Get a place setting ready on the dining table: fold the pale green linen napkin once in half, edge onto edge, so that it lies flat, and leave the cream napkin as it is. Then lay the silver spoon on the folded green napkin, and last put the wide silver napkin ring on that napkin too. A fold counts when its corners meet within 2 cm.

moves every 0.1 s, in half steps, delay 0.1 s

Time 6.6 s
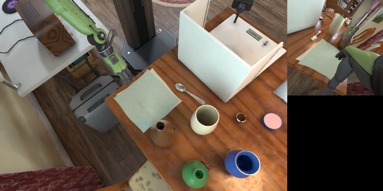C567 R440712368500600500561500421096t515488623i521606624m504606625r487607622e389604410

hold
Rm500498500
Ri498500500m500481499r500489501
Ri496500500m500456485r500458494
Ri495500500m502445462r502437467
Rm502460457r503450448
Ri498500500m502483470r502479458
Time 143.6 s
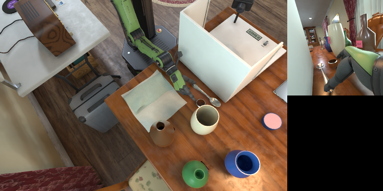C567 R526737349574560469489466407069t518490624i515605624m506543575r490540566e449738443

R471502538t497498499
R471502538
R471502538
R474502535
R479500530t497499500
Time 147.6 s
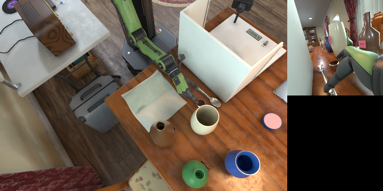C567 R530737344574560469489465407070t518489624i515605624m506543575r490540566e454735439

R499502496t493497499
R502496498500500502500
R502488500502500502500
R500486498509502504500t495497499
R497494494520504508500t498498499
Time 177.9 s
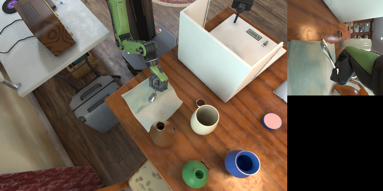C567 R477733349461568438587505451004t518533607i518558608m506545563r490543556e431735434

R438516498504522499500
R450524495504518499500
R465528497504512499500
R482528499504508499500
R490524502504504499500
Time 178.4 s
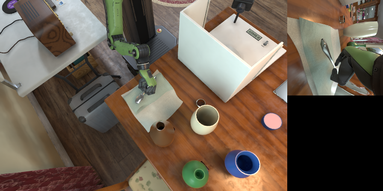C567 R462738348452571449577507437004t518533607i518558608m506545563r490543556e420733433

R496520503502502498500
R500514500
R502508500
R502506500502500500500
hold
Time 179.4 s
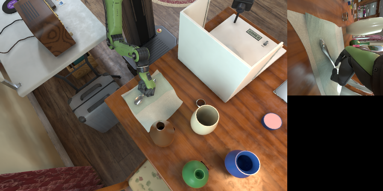C567 R461743348452573451576507436004t517533607i518559609m506545563r490543556e419734434

Rt500496501i499503499
Rt500495500i500505499
Rt500493500i499509499m500499503r500499502
Rt500496500i499507500m500499507r500498506
Rt500499500m500498507r500498508
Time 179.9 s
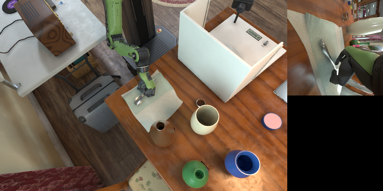C567 R461744348452573451576507436013t517527607i518564608m506545563r490543556e419734434

Ri500501500m500500507r500498506
Rm500500505r500499504
R500496500
R500490502r500500502
R500478502500504498500m500500501
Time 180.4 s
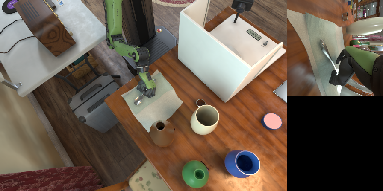C567 R460743348451573451576507436015t517526607i517568608m506543573r490540565e419734434

R502464500501508496500
R510456498506514491500
R520458500511520486500
R529462501514524479500
R533466500514526475500
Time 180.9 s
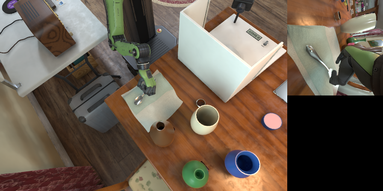C567 R463735349452578459570505429015t517526607i517568608m506543574r490540566e424731429

R534472498512524475500
R534480498510520478500
R530488498509516482500
R522492498506510489500
R512496498503506493500
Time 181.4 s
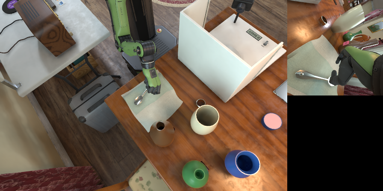C567 R472729349463590477555501416015t517526607i517568608m506543574r490540566e436726423

hold
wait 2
Rt500497504i499504506
Rt501488513i498515515
Rt500475517i498528516
Rt500470512i499531508
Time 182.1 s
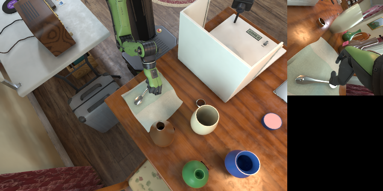C567 R473728349465591479553500415022t518522613i516575616m506543574r490540566e437726423

Rt499475503
Rt498486498
Rt498494498
hold
hold
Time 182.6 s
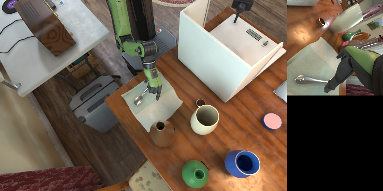C567 R473728349465591479553500415071t516489623i515605624m506543574r490540566e437726423

hold
hold
R512496498501502496500t499514502i500487502
R527492495503502493500t499518502i500483502
R550488486508504486500i500485501
R570486482510506480500t500502500i501500500
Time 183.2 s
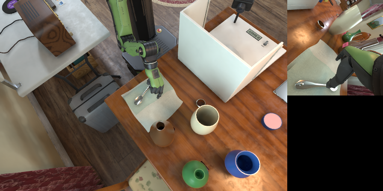C567 R477727348469593481552500414051t515502625i515591626m506543574r490540566e439725422

R587484477512508477500t501510500i501490500m500500499r500500499
R595486476514508475500t500504500i500497500m499500500r500501500
R601490476514510475500m499500500
R602498478514510475500t500507499i500493499m500500499
R601506476514512475500t500499500i500500499m501500500
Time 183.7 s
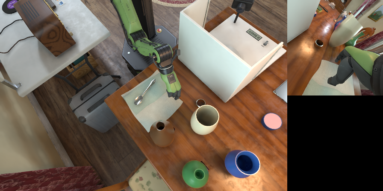C567 R502725342488599495545501410041t515509625i515585626m506543574r490541566e457714417

R599512475511514473500t500498500i500502500r500499500
R588516473508512476500m500500501
R578518471504510481500
R564518471503508483500
R552520472502508487500
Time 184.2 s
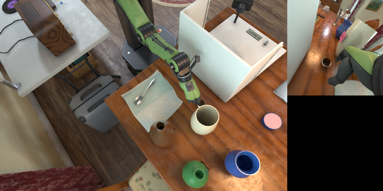C567 R526728336508600504535501406041t515508625i515586626m506543574r490540566e471700415

R538520474502506489500
R527518481
R514516487499502496500
R507510493
hold
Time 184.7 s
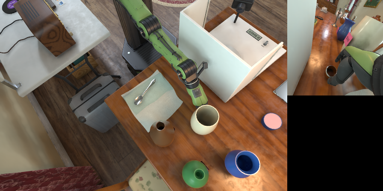C567 R534733331515599506531501405042t515508625i515586626m506543574r490540566e477685412

hold
hold
R500516502500502498500
R501530504
R501536504500502498500
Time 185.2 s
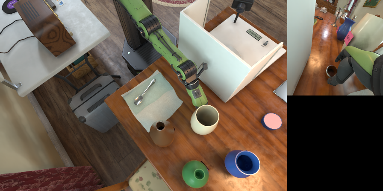C567 R534735331516599505531500405042t515508625i515586626m506543574r490540566e477685412

R501532504500502498500
R501520504
hold
hold
R500500500t500504500i500497500
Ri500496500
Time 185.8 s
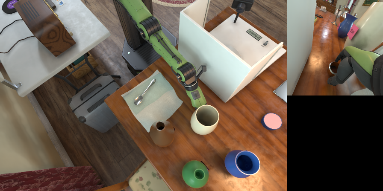C567 R535741332517598505530500405042t515508625i515586626m506543574r490540566e477688413

Rt500504500i500496500
Rt500503500i500495500
Rt500503500i500495500
Rt500503500i500495500
Rt500503500i500495500
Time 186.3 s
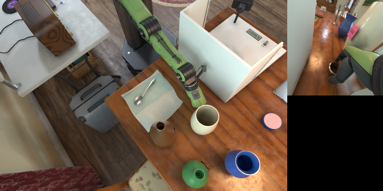C567 R535741332517598505530500405033t515513625i515579626m506543574r490540566e477688413

Rt500504500i500495500
Rt500504500i500494500
Rt500505500i499494500
Rt500505500i500494500
Rt500503499i500497499
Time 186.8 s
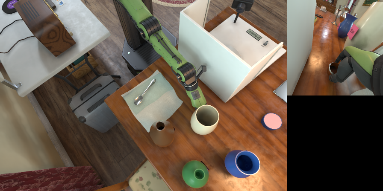C567 R535741331517598505530500405025t515518625i515572626m506543574r490540566e477688413

Rt500507498i501493498m500500498r500501498
Rt501511498i502489497m500500497r500500497
Rt501512498i502488497m500500497r500500497
Rt501512498m500500497r500500497
Ri501489498m500500497r500500497
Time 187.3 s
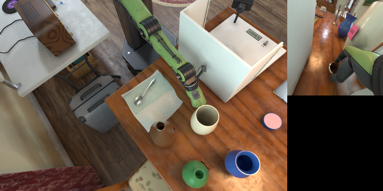C567 R535741331517598505530500405023t515519624i516570625m506544572r490540563e477688413

Rm500500497r500500497
Rm500500497r500500497
hold
R500494500500502498500m500500497r500501497
R500488502502504498500
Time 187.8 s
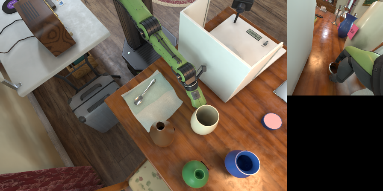C567 R535741331517598505530500405023t515519624i516570625m506544567r490540559e477688413

R497478505m500500497
R491466508502504500500m500501498r500501499
R482462514500504500500
R475464519498502502500
R466470525
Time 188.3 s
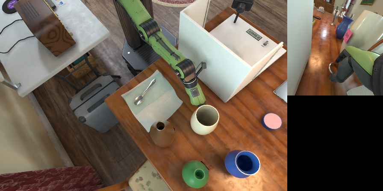C567 R533734333518598505527500404023t515519624i516570625m506544563r490542556e475695414

R457474529498504502500
R441480532498510502500
R429484532500514500500
R417490534502520500500
R407494536502524500500
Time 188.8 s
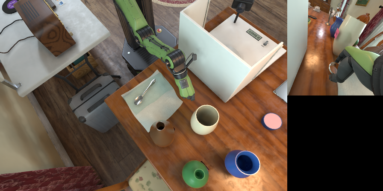C567 R519728341517598502520499402023t515519624i516570625m506545563r490542556e466710418

R403498537502526500500
R403502535502528500500
R404510533500530500500
R408518532500530500500
R422528529500526500500
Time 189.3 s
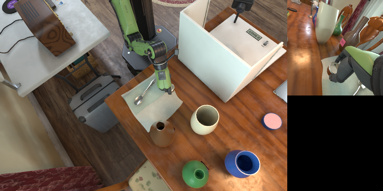C567 R494728350518598498496499400023t515519624i516570625m506545563r490542556e448723423

R441534523500520502500
R464538515502512502500
R481536508
R492530502
R498522500
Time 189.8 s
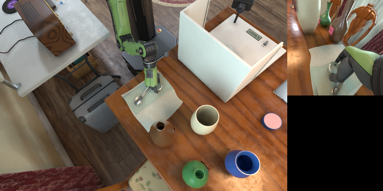C567 R481737355517598496481499402023t515519624i516570625m506545563r490542556e435730428

R500512500
R500506500
R500502500
hold
hold
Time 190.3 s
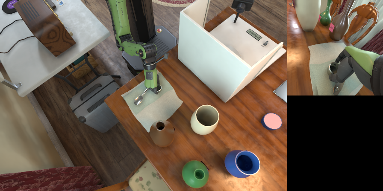C567 R480740355517598496481500402023t515519624i516570625m506545563r490542556e434731429

Rt501506499i500494499
Rt501500500i500499500
Rt500498500i500501500
Rt500497500i501503500
Rt499497500i500504500
Rt500493500i500509500m500499503r500499502
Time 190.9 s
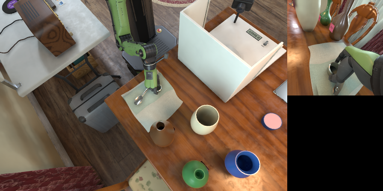C567 R480740355517598496481500402027t515517624i516572626m506545563r490542556e434731429

Rt500494500i500510500m500500506r500499505
Ri500507500m500499507r500498506
Rm500500506r500499506
Rm500500505r500500505
R500490500m500500503
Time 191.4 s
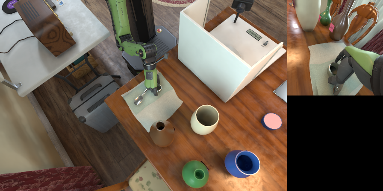C567 R480740355517598496481500402038t515510624i516583626m506543571r490540562e434731429

R500472500m500500502r500500502
R500452502498500500500
R498438502
R495428507494500501500t500493500i500508500
R490422514490500500500
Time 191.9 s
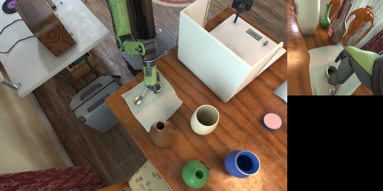C567 R480731356517598495481498402038t515510624i516583626m506544574r490540566e436728426

R486422521485498499500
R483424526481498498500
R484436523483498497500
R487454517487498498500
R494472509
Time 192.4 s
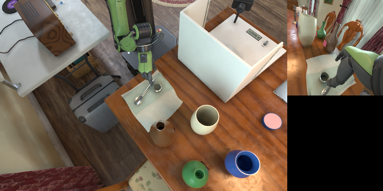C567 R476711360518597482482485403049t515503624i516591626m506544574r490540566e434725422

R499488504498500500500
hold
hold
R493504497500504500500t500506500i499497500
R484510493500508500500t500513500i499489500
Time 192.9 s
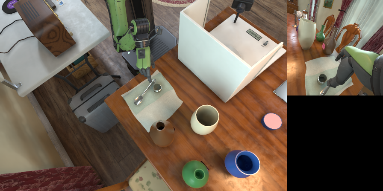C567 R476707361519596479482482403049t515503624i515591626m506544574r490540566e433724421

R471518485500514498500t500513500i500489500
R459524479500520498500t500512500i500490500
R449530477502524498500t500509500i500488500
R442534474502528498500t500508500i500488500
R440536475501532496500t500501500i500495499
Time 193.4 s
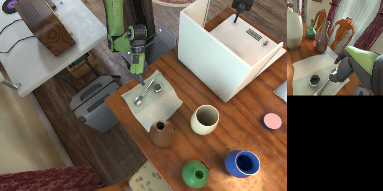C567 R466713357517596477466483408023t515521624i515573626m506544574r490540566e425724422

R440536475503534493500t501515497i502484496m500500498r500500498
R443534476503534493500t500503500i500498500m500500501r500500501
R445534478505534493500t500501500i500499500m500500501r500500501
R448536482505534495500t501510497i501490497m500500499r500500499
R450538483507534495500t500498501i499502501m499500500r499500500
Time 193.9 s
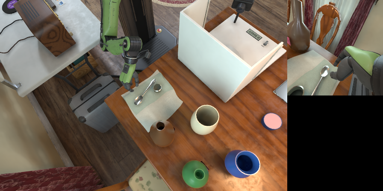C567 R450723350515596475438489422011t515528624i516565625m506544574r490540566e414722422

R458540484507532495500m500500501r500500501
R467542486507528493500m500500501r500500501
R478538492507522495500i500503500
R489532496505516495500t500499500
R496520499504508497500
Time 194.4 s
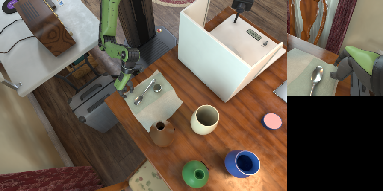C567 R442734347514596478420498440014t515526625i515566625m506544575r490540566e411722423

R498512500502504500500
R500512498502500500500
R504518497
R505520495500496500500
R505516495500494500500
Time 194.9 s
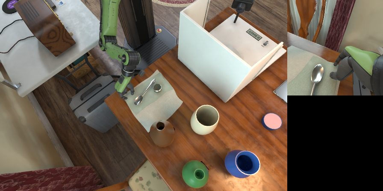C567 R442738346515597479419500441014t515526624i515567625m506544574r490540566e412723423

R505514495500494500500
R503510495
R502508498
R502504500
R500502500500498500500
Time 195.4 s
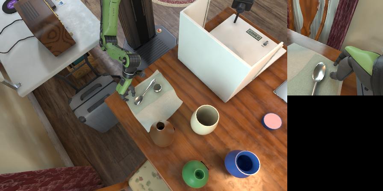C567 R443741345516597480421500439014t515526624i515567625m506544574r490540566e412724424

R500498500
R500490500
R502480500498500500500
R500472500
R500472500498498502500
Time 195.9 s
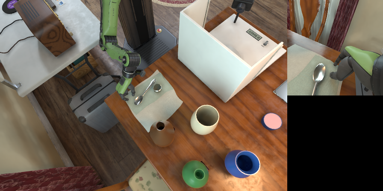C567 R443739345516597479421499438014t515526624i515567625m506544574r490540566e412723424

R500476500
R500484502
hold
R500496500
hold
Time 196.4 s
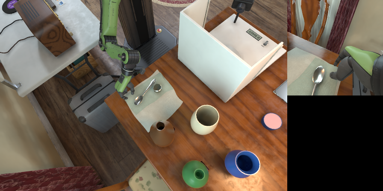C567 R443734345515597479422498438014t515526624i515567625m506544574r490540566e413722422

R500500500
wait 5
R500494502498496502500t500492500i500509500
R503484504497492505500t500483500i500517500
R508466509495486507500t500478500i500522500
R514448511493480507500
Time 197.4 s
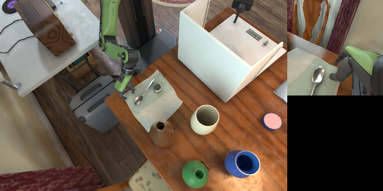C567 R443733345514597478424496435026t515519625i515575625m506544574r490540566e412722422

R524438518489474508500
R535432522485470507500
R544432528483470505500
R549434531482470501500
R549442531484474499500
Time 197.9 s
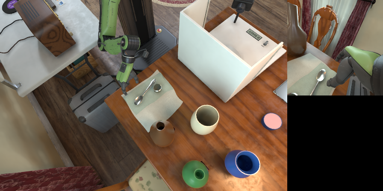C567 R450717350513595470441484421049t515503625i515591625m506544574r490540566e412720421

R544450530485478497500
R533464522489484496500
R521478514493492497500
R510490508498496498500
R505498503
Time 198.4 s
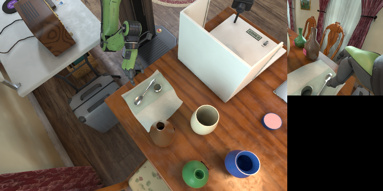C567 R460705356521590462455474414049t515503625i515591625m506544574r490540566e415721421

hold
hold
hold
hold
hold
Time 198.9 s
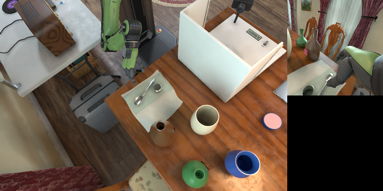C567 R460705357521590462456474414049t515503625i515591625m506544574r490540566e416721421

hold
hold
hold
hold
hold
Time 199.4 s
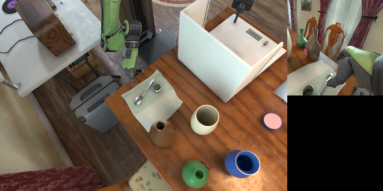C567 R460705357521590462456474414049t515503625i515591625m506544574r490540566e416721421

done
